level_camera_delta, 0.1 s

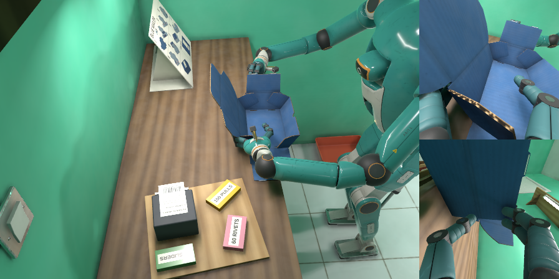R 126 812 1198, -29 -5 -96, 2 -100 4, 45, tips 0 -32 145, 12 30 147, -12 30 146. L 97 858 967, -13 22 97, 97 -15 16, 90, tips 0 54 145, 12 -54 146, -12 -52 147. Base. Camera 907, -4 68 73, 100 6 0

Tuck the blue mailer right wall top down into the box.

R500501500500500500501t500501500i500500500m500500500 L501500500500500500499t500501500i500501501m500500500 B500500500
